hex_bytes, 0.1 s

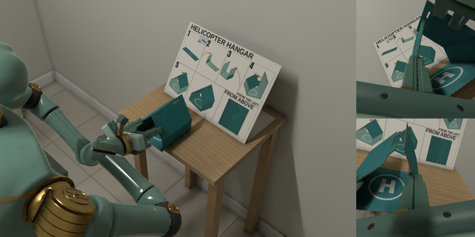R -74 913 928, 74 20 64, 65 -46 -60, 0. L -142 937 996, 84 -36 41, 53 69 -49, 0. Base. Camera 1008, 0 68 73, 100 1 0

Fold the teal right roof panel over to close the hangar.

80A7DD8007E280579FFFF7F58027FA7E6803846FFF800800800
